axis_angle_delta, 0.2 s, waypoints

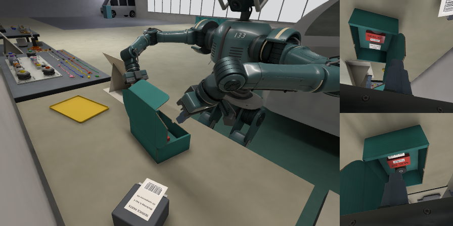R 496 -153 169, 1 57 -82, -100 1 0, 0. L 548 215 255, 15 -56 -81, 99 8 12, 0. Base. Camera 857 576 554, -51 -69 -51, -82 58 3

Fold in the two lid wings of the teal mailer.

right position: 2.7 -3.7 1.2; rotation: -0.73 -0.25 -0.64 0.1; gripper: 0.0
left position: 2.3 0.4 -2.5; rotation: 0.00 0.81 -0.59 6.8
base: 0.0 0.0 0.0
